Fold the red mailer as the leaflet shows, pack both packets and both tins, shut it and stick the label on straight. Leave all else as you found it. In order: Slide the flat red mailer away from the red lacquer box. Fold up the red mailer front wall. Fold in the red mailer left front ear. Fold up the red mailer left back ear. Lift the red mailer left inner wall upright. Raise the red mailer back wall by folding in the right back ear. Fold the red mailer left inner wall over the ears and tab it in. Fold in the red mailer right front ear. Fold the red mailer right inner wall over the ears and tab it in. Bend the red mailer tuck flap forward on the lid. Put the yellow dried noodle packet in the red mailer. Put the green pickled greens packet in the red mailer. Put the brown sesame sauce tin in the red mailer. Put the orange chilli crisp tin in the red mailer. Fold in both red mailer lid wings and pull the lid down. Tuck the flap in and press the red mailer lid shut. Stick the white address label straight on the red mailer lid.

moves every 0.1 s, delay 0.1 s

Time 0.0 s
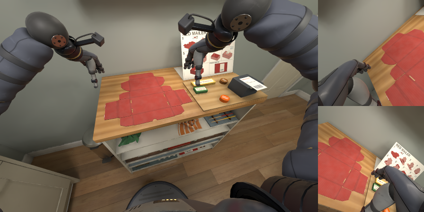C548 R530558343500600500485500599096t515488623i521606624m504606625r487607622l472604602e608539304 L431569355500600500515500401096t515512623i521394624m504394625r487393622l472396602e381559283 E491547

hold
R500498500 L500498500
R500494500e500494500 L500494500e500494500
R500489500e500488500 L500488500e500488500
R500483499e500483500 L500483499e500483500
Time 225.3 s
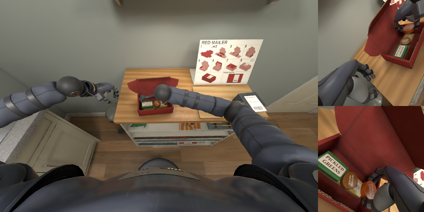C557 R508640350524597503490500599044t516518624i523577625m506576626r490542556l478542551e578599304 L435622338500600500459500409026t515474625i524433625m506432625r490460566l478461560e365566263 E500557

R501512501
R500510500
R500508499
hold
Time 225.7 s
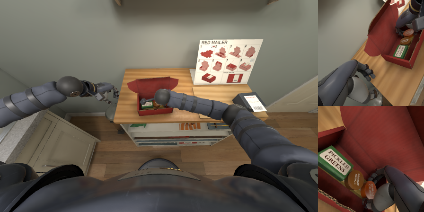C557 R508647351524597503490500599044t516518624i523577625m506576626r490542556l478542551e577602302 L435622338500600500459500409026t515474625i524433625m506432625r490460566l478461560e365566263 E500557

hold
Rt500508499m500493498r500501500 Lt500504500i500496500m500497500
Rt500503500i500499500m500497500r500501500 Lt500508500i500492500m500492500
Rt500499500i500501500m500501500r500499500 Lm500493500
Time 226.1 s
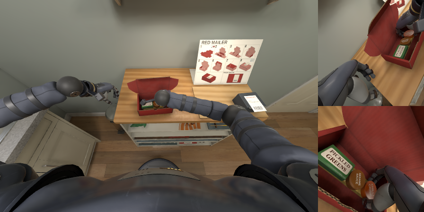C557 R508648351524597503489500599044t516517624i523577625m506576626r490543556l478542551e577602301 L435622338500600500459500409030t515476625i524431625m506431625r490460566l478461560e365566263 E500557

Rt500498500i500503500m500502500r500499500
Rt500497500i500504500m500503500
Rt500496500i500505500m500504500
Rt500495500i500503500m500505500r500499502l500498504
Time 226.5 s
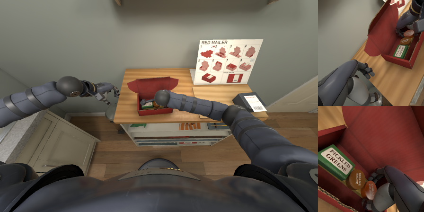C557 R508648350524597503489500599050t516514625i524580625m506579626r490542556l478542551e577602301 L435622338500600500459500409042t515482625i524425625m506425626r490460566l478461560e365566263 E500557

Rt500497500i500502500r500499506l500499503
Rr500499505l501498506
Rm500500499l501499502
R500499500r500500502l500500502
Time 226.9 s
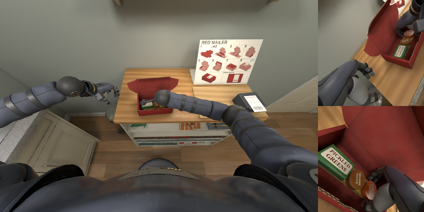C557 R508648351524597503490500599057t515511625i524583625m506583626r490541561l478540555e577602301 L435622338500600500459500409042t515482625i524425625m506425626r490460566l478461560e365566263 E500557

R500493500r500500502l500500502
R500486499l500500503
R501476497r500500502l500500502
R502468495r500500502e504488507 L500499501500499499500
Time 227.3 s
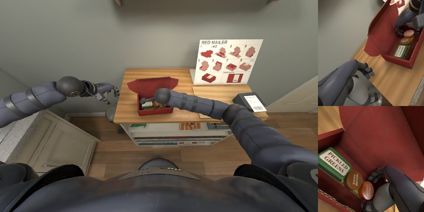C557 R508644350524597503490500599057t515511625i524583625m506583625r490541563l478540558e577601302 L435622338500600500459500409042t515482625i524425625m506425626r490460566l478461560e365566262 E500557

R506467495499500503500r500500502l501500501e511487505 L500497505499496494500
R511470497499500506500r500500502 L500495509498493489500
R520476500499500510500 L500494512498491487500
R527481503498500514500l500499501 L501493512499490486500
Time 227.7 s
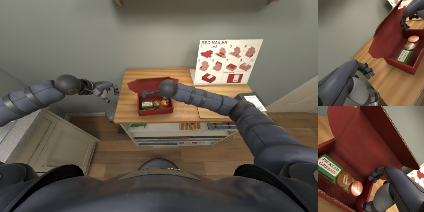C557 R511630349517598502489499599057t516511625i524583625m506583625r490540566l479540559e582597304 L435621341512599499466503406042t515482625i524425625m506425626r490460566l478461560e365566262 E500557

R531484505498500517500 L501493512499490486500
R531485505498500517500 L501493512499491486500
R531486505498500517500 L500494511498491486500
R530486505498500517500e539489472 L499494511498491486500
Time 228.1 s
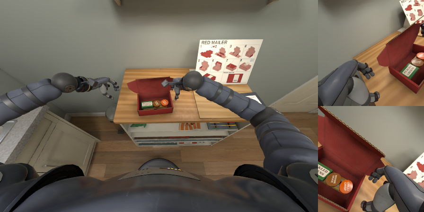C557 R523623351492600499489500599057t516511625i524583625m506583625r490540566l479539560e599595295 L436617347533594500481507402042t515482625i524425625m506425626r490460566l478461560e364566261 E500557

R528486506498500517500 L500494512499491486500
R526487508499501517500 L501494512499491486500e500498501
R522489511499501517500 L501495511498491486500
R518490513498501517500 L500494511498491487500
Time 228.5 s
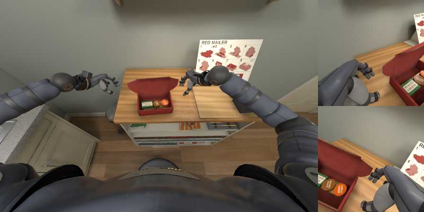C557 R535617354467594497490499599057t516511625i524583625m506583625r490540566l479539560e614590283 L437614352552585503496507400042t515482625i524425625m506425626r490460566l478461560e364566261 E500557

R514492516498502517500 L501495511499491487500
R511494518499503516500 L501495511499491486500
R508495520499503516500 L502496511498491487500
R505496520499503517500 L504497510499492488500
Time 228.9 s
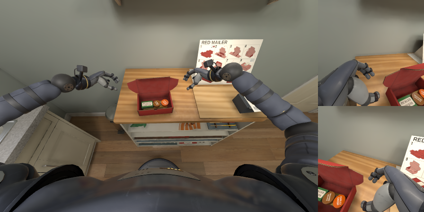C557 R539613361444583496493500600057t516511625i524583625m506583625r490540566l479539560e619589277 L438612357568573510511503401042t515482625i524425625m506425626r490460566l478461560e364567261 E500557

R503496520500503516500 L509501508499494491500
R501497518500503514500 L514504506499496494500
R495501512499502511500 L518507504
R489505507499501507500 L519509503
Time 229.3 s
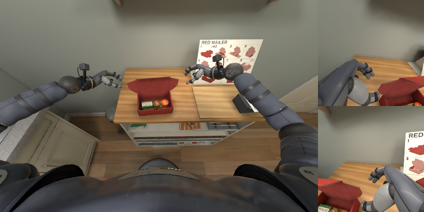C557 R540611369426568498497499600057t516511625i524583625m506583625r490540566l479539560e617593277 L443612361575564514519500402042t515482625i524425625m506425626r490460566l478461560e366571264 E500557

R483508502500501503500 L513505501
R480509499 L504502500
R486506498
hold
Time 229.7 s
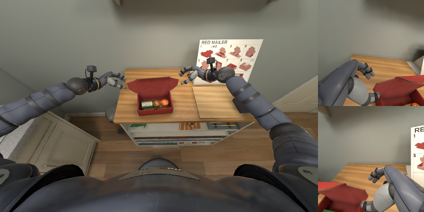C557 R532614370423564499498500600057t516511625i524583625m506583625r490540566l479539560e613597279 L448614361575564514519500402042t515482625i524425625m506425626r490460566l478461560e368574266 E500557

hold
hold
hold
R494503499t499504500i500495500m500496500 L507503501t500494500i500504500m500505500
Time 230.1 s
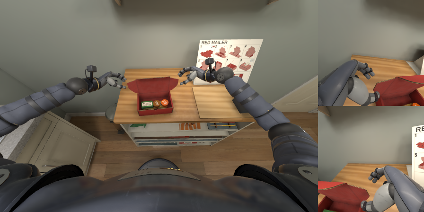C557 R532614370423564499498500600057t516511625i524583625m506583625r490540566l479539560e612597279 L448614361575564514519500402042t515482625i524425625m506425626r490460566l478461560e368574266 E500557

R487506499t499505500m500495500 L513506502t500493500i500505500
R486508499i500495500 L514508502t500493500i500505500m500506500
R489507499t500504500i500495500m500495500 L512507502t500494500i500505500m500506500
R494503499t500504500i500495500m500495500 L507504501t500495500i500505500m500506500
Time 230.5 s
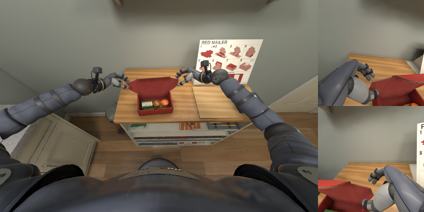C557 R527617370423564499498500600048t515515625i524577625m506578625r490540566l479539560e610599280 L453617362575564514519500402029t515475625i524430625m506431626r490460566l478461560e370578269 E500557

Rt500504500i500495500 Lt500495500i500505500m500506500
Rt500504500i500496500m500496500 L500499499t500495500i500505500m500506500
Rt500505500i500496500m500496500 Lt500495500i500505500m500506500
Rt500505500i500496500m500496500 Lt500495500i500506500m500506500
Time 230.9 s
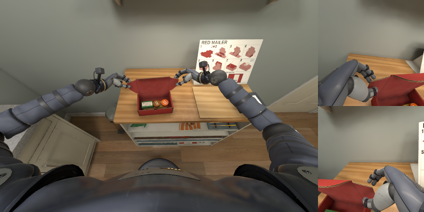C557 R526617370423564499498500600037t515520625i524571625m506573625r490540566l479539560e609600280 L454617362575564514519500402016t515469625i524436626m506438626r490460566l478461560e371579270 E500557

Rt500505500i500496500m500496500 Lt500495500i500506500m500506500
R500500500t500505500i500496500m500496500 Lt500494500i500506500m500506500
Rt500505500i500496500m500496500 Lt500494500i499506500m500506500
Rt500505500i500496500m500496500 Lt500494500i499506500
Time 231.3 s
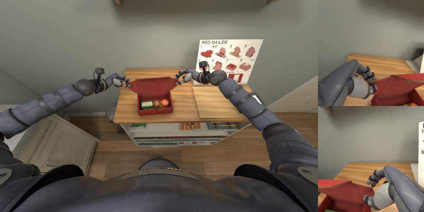C557 R526617370423564499498500600026t515526625i524566625m506567625r490540566l479539560e609600280 L454617362575564514519500402003t515462625i524444626m506445626r490460566l478461560e371579270 E500557

Rt500505500i500496500m500496500 Lt500491497i499504498m500505497
Rt500505500i500496500m500496500 Lt503475488i497511494m499513492r500500497l501499498
Rt500505500i500495500m500496500 Lt505461477i496518490m498520487
Rt500505500i500495500m500496500 Lt506458473i496520490m497522486r500500497l501500497
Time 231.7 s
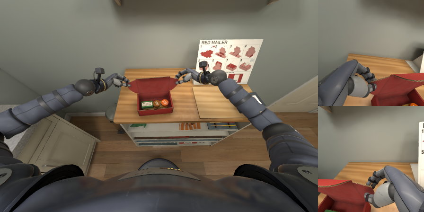C557 R526617370423564499498500600015t515532625i524561625m506562625r490540566l479539560e609600280 L454617362575564514519500402000t515460624i523447625m508447625r490460565l479461559e371579270 E500557

Rt500505500i500495500m500496500 Lr500500497l501500497
Rt500505500i500495500m500496500 Li497520490r500500497
R500500500500501500500t500505500i500499500m500496500 L500500499500499500500t507460475r500500497l500500498
R500500499500505500500t500506500i500501500m500495500 L500500499500495500500r500500497l500500498
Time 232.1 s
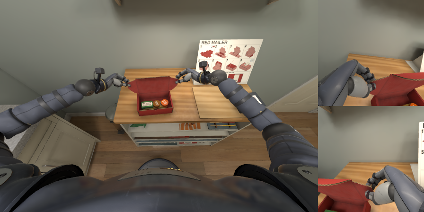C557 R526617370423564499499500600004t515538625i524556626m506558625r490540566l479539560e609600280 L454617362575564515519500402000t515458624i523447625m506447626r490460561l479460555e371579270 E500557

R500500497500509500500m500495500 L501500498500491500500
R500500496500511500500t500508497i499496499m500497498l500500499e500505493 L501500497500489500500m498523485r500499497l500499498
R499500497500511500500t503525488i497487495m499489493r500500497l500500498 L501500497500489500500
R499501497500511500500t505538477i496480491m498481488l501500497 L501500497500489500500
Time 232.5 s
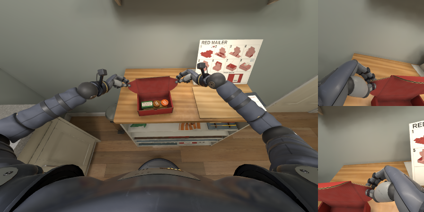C557 R526618369424564509512500599000t515541625i523555625m506556626r490540566l478539560e609602278 L454618362572564525532500405000t515459624i524448625m506447626r491460558l479460553e372584268 E500557

R499500497500511500500t507541473i496479489m498478486r500500497 L501500498500488500500r499499499l500499499
R499500497500511500500t507539474r500500497l501501497 L501500497500488500500
R499500497500512500500t507539475r500500497 L502500497500488500500
R498500496500514500500r500500497l501500498 L503501497500486500500i495518490r500499499l500499499e510514505
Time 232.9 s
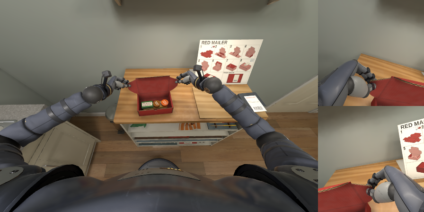C557 R526618368427564522529500596000t515544623i523554625m507556625r490540562l479539556e606607275 L454618361567564537548500412000t515458624i524448625m506446626r490459557l478459552e374590267 E500557

R497500495500516500500m497477486r500500497l500500498 L503501496500484500500
R497500495500517500500 L504501495500483500500
R496500495500517500500i496480490r500501497l500500498 L505501495499483500500
R495501493500515500500 L506501494499486500500t509461475i497519490m497525483r500499500
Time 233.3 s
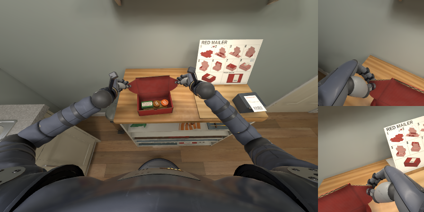C557 R525617367434564540551500586000t514544623i523554625m507557626r490540559l479540554e598615272 L455617360556564553568500427000t514458623i522448625m506445626r490458556l478458551e379597269 E500557

R495501491500512500500t508538476m497476485l500501498e483511497 L507501492500488500500
R495501488499509500500r499501499 L508502489500490500500
R493501487499508500500 L509502488500492500500
R489501485500509500500 L514502488500491500500
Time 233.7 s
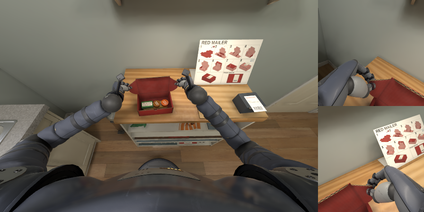C557 R525618363442564551566500575000t514544623i523554625m507557626r490542557l479540552e591621270 L457617356546564562580501440000t514457623i522447625m507445626r490457556l478458551e387605271 E500557

R484501483501511500500m497476484r500501499l500501499 L518502487500489500500
R481501486501512500500 L521502490500488500500
R479502489501513500500i496479489m498478486r500501499 L522502493501487500500e537517516
R480503491502512501500i496478489m498480488 L521503494502488500500e536515513
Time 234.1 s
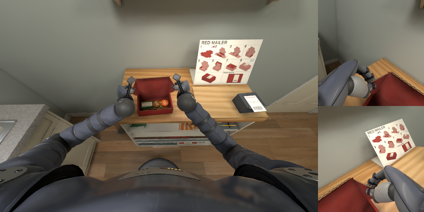C557 R520618358453563562579499561000t516543624i523556625m507554624r490542556l478541551e580627268 L463618352533563570590501456000t516458624i522446625m507447625r490457556l478458551e399613275 E500557

R482505490503509501500 L520505494503491500500t505460475i497522489m497523485e534518503
R485509487505505501500 L517509490505495500500e526520489
R489513485507502501500 L514513487507499500500e515519478
R493517484509499501500 L511517485509501500500e506517471
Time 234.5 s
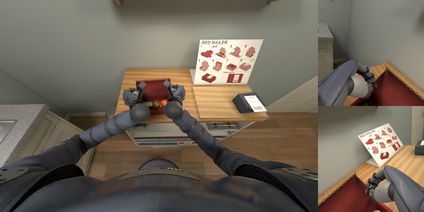C557 R516619353463557573588496548000t518543624i523557625m506554624r490543556l478541551e570630265 L468619348521557579596504471000t518459624i523445625m507447625r490457556l478458551e412620276 E500557

R495520484510497501500e517503477 L509520485510503501500t502460475m498522486e501515467
R496523484510497501500e518501478 L509523485509504501500e499512467
R496525486509497501500 L508525487509504501500e497508473
R495525489508496501500t502540475i496476488m499482489 L508526490509504501500e495504481
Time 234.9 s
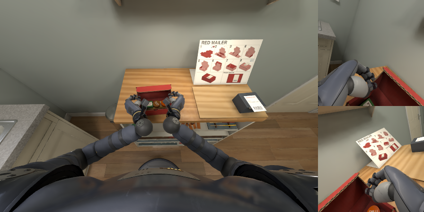C557 R516626347463543583588489545000t518543624i523557625m506554624r490543556l478541551e575632256 L468625342519543588596511474000t518459624i523445625m506448625r490457556l478458551e414627263 E500557

R495525491508496501500 L507526492508504501500e495501487
R495524494507496500500 L506524495506504501500
R496522496505496500500 L505522497505504501500
R498519498504497500500 L503519499504504501500t501460476
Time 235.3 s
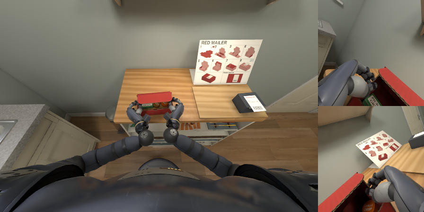C557 R516633344462530588588483544000t518543624i522557625m506554624r490543556l478541551e579632249 L469633338519530594596516476000t519459624i523444625m506448625r490457556l478458551e412628257 E500557

R499516500503497500500 L502517500502504501500
R500512501t501539475 L500512501500504501500
R502507502 L499507502t500460475
L499506502
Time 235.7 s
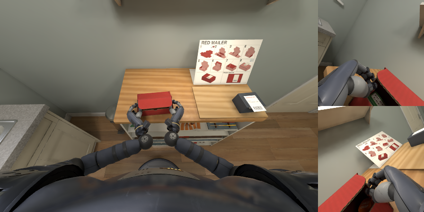C557 R517637343461524589588481544000t517543624i522556625m506554624r490543556l478541551e580632247 L468637337520524595595518475000t518459624i523445625m506448625r490457556l478458551e411628254 E500557

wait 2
Rt500537478i497479491m499483490 L501506501t499468483i497516493m499516490
Rt498530484i498483493m499487492 Lt499488496i499506498m500506497
Rt496523489i499486495m500490495 L501506500t500501500i500499500m500499500
Rt495520491i499488496m501493496 L501505498t500502500i500498500m500498500
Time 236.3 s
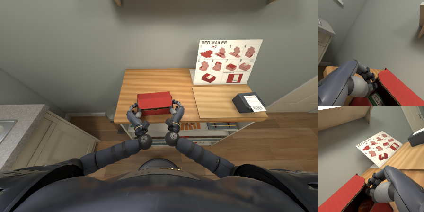C557 R518637343460524589588481544000t517542624i524556625m503553624r490543556l478541551e581632247 L468637337520524595595518475000t519460624i523445625m506448625r490457556l478458551e411628254 E500557

Rt495517493i498490497m502496498 L501504493498501501500t498503500i499498500m500496500
Rt493516493i497492497m500497498 L500503487t499504500i499497500m499496500
Rt492515494m500498499 L499502484t498512500i500489499m499487499r500501502l501502502
Rt493513494i498493497 L496500484t498514500i501487500m499483499r500502506l500501503
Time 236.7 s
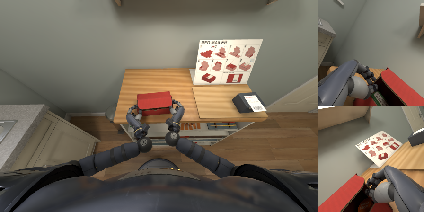C557 R518637343460524588588482545000t517541624i524556626m506553624r490543556l478541551e581631247 L468637333521525595595518475008t518464624i523441626m506442626r490457556l478458551e410628252 E500557

Rt494512495 L487493488t498511500i501491500m500488500r500501504l501502505e487497482
R499505501m500498499 L478488492499501501500m501496500r500501503l500501503
Ri499493498m500499500 L474486496498502502500t499502500r500500502l501502503
Rt495512496 L476485500497504504500l501501503
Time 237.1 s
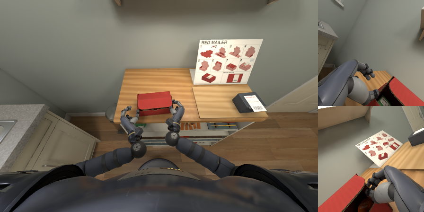C557 R518637343460525588588482545000t516541624i524556625m506553624r490543556l478541551e581631247 L461633328522527594594519473032t516476624i524430626m506429625r490459561l478460556e404626245 E500557

L485484506496507507500r500500502
Rt495511496i499493498 L492484510494509510500r500500502l500500502
L495485512493510511500r500500502
Rm500499500 L496485513493511512500r500500502l500500501
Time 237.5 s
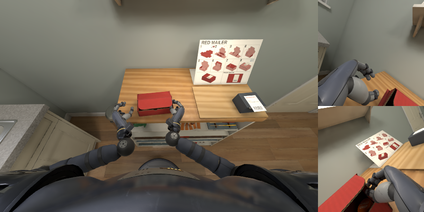C557 R518637343460525588587482545000t516541625i524557626m506553624r490543556l478541551e581631247 L455627330528537589588527461033t515477625i524430626m506429625r490459564l479461559e392619246 E500557

L497484513493511512500
L497484512493510512500r500501501e481478516
L496485512492510512500
L497485513492511511500
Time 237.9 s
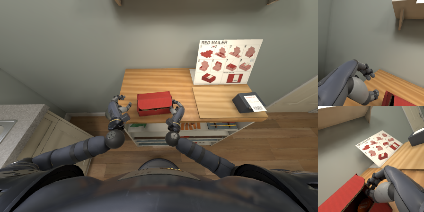C557 R518637343460525588588482545000t516541625i524557626m506554624r490543556l478541551e581631247 L454620335533552579574537444033t515477625i524430626m506429625r490460566l479461559e384610252 E500557

L499485512493511511500
L502486510493511512500
L510488508493511512500
L519489505493511511500
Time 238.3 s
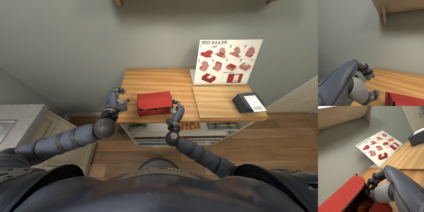C557 R518637343460525588588482545000t516541625i524557626m506554624r490543556l478541551e581631247 L455614339535566566556542428033t515477625i524430626m506429625r490460566l479461559e377600258 E500557

L529491500492510511500
L537492497492510512500e523510536
L542494496493511512500
L545495495493511512500
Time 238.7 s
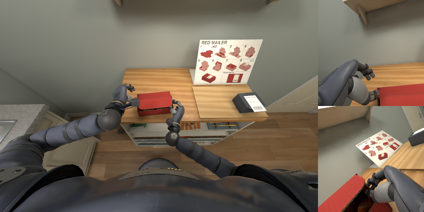C557 R518637343460525588588482545000t516541625i524557626m507554624r490543556l478541551e581631247 L468611338532579552536541416033t515477625i524430626m506429625r490460566l479461559e384602271 E500557

Rm499500500 L546495494493511512500e543510540
L544496494494510511500e543504538
L535502495498508509500
L524509495503505507500
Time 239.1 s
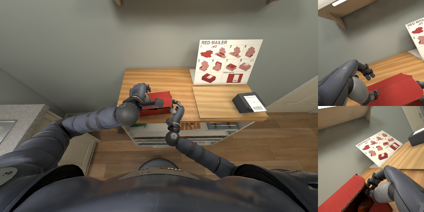C557 R518637343460525588588482545000t515541625i524557626m506554624r490543556l478541551e581631247 L488609334524588540515538409033t515477625i524430626m506429625r490460566l479461559e402606288 E500557

L512516496508503504500
L504520496512501502500
L499518497512500501500
L500514498509500501500
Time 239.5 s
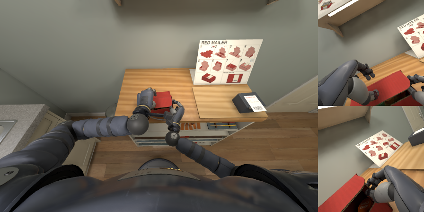C557 R518637343460525588588482545000t515541625i524557626m506554624r490543556l478541551e581631247 L492616333520583551509550414033t515477625i524430626m506429625r490460566l479461559e407610287 E500557

L500508500505500500500
hold
hold
hold
Ri498492497m500501501
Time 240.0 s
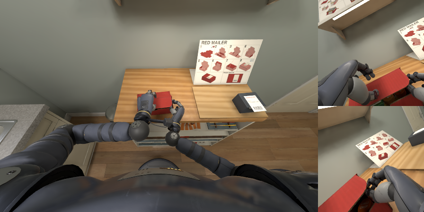C557 R518637343460525588588482545000t515541625i524557626m506554624r490543556l478541551e581631247 L492619333520580557509556418032t515476624i524430626m506429625r490460566l479461559e405611284 E500557

hold
L500501502
L500501503
Lt499501500e499497503
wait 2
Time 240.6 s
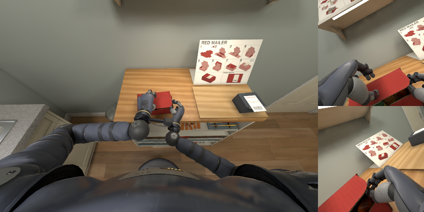C557 R518637343460525588588482545000t515541625i524557626m506554625r490543556l478541551e581631247 L492619333520580557509556418033t515477624i524430626m506429625r490460566l479461559e405611285 E500557

R499505500t497509497i499494498
R499505498t499503499i500498499m500501500
R500505493t500499500i500501500
R502504488t500498500i500501500m500502500
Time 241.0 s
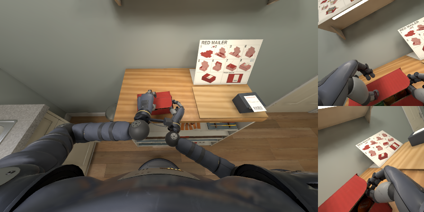C557 R518637342460525588587482545001t515540625i524558626m506555625r490543556l478541551e581631246 L492619333520580556509556418033t515477624i524430626m506429625r490460566l479461559e405611285 E500557

R504502483t500496500i499502499m500502499
R506501482t500496500i499503500m500503499
R512499488497495498500t500492500i500505500m500506500r500498504l500499503
R519496495494491496500t500494500i500502500m500504501r500499504e537484500
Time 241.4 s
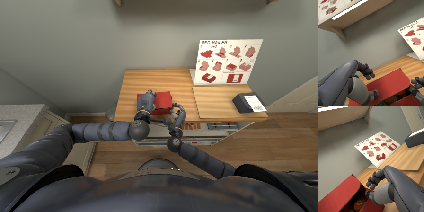C557 R520637335459526587587482546009t515536625i523561626m506559625r490543556l478541551e584631241 L492619333520580557509556418033t515477624i524430626m506429625r490460566l479461559e405611285 E500557

R525495501492488495500r500498507l501498506e546476505
R526495506491486495500l501499503e547470508 Lt500499500
R522496513491486495500r500500504e542469514
R515497519491486494500r500500502l500500502
